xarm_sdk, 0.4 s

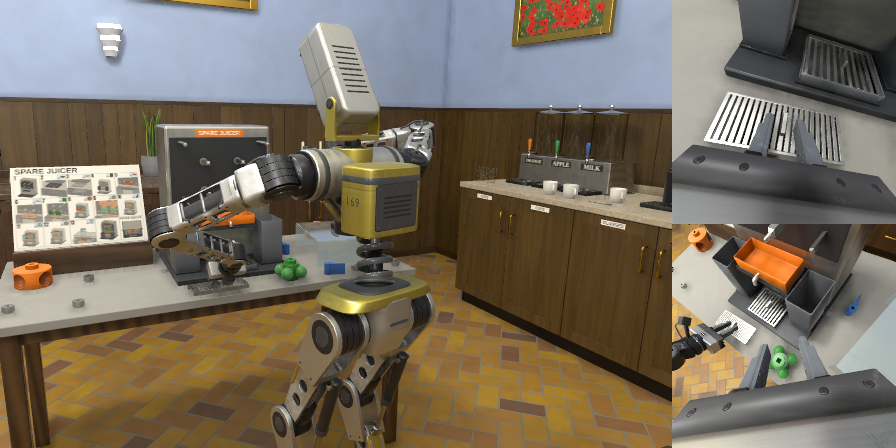R 480 -143 286, 54 36 -76, 56 -83 0, 40. L 507 148 30, 79 -13 -60, -16 -99 0, 29. Base. Camera -953 861 565, 76 -62 -21, -63 -78 2
right.set_servo_cartesian([480.0, -143.0, 286.1, 179.7, -40.2, 34.5])
right.set_gripper_position(306)
left.set_servo_cartesian([507.3, 148.0, 29.9, 179.6, -52.9, -8.9])
left.set_gripper_position(225)
base.move(0.0, 0.0, 0.0)

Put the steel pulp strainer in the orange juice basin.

right.set_servo_cartesian([480.2, -143.2, 286.0, 179.7, -40.2, 34.5])
left.set_servo_cartesian([507.6, 148.5, 32.3, 179.7, -52.9, -9.3])
left.set_gripper_position(1)
base.move(0.3, -0.1, 0.0)
